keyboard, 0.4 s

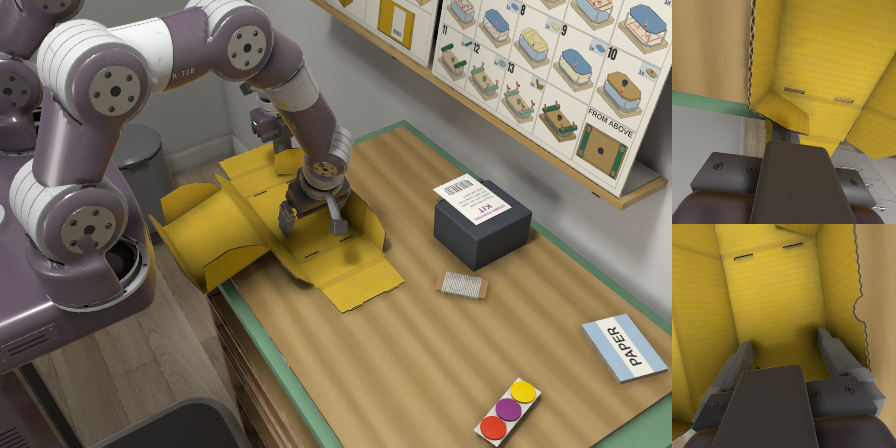R -94 786 899, -22 91 36, 85 0 52, 93. L -149 778 1067, 1 100 0, -85 1 -52, 0. Base. Camera 814, -4 67 74, 100 6 0

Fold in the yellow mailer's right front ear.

R> x1 L> d21 s50
